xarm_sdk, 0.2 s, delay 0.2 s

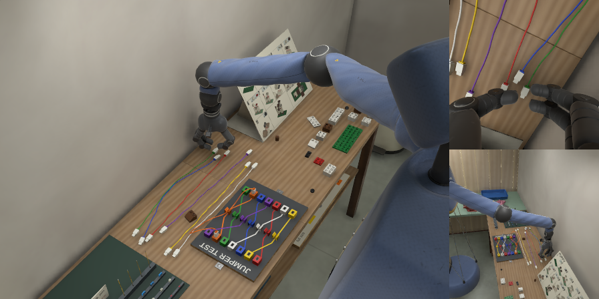R 957 -396 38, 1 -7 -100, 88 48 -2, 19, tips 0 -22 159, 15 20 160, -15 20 160. Base. Camera -81 654 1445, 49 -52 -69, -73 -68 -1
arm.set_servo_cartesian([957.3, -395.8, 38.2, -178.7, 3.7, 118.6])
arm.set_gripper_position(106)
arm.move_thumb(0.0, -21.6, 158.7)
arm.move_index(15.2, 20.1, 160.3)
arm.move_middle(-15.2, 19.8, 160.0)
base.move(0.0, 0.0, 0.0)

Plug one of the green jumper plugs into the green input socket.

arm.set_servo_cartesian([960.9, -399.2, 9.8, -178.6, 3.6, 119.6])
arm.move_thumb(0.0, -21.9, 158.9)
arm.move_index(15.2, 20.0, 160.6)
arm.move_middle(-15.2, 20.2, 160.3)
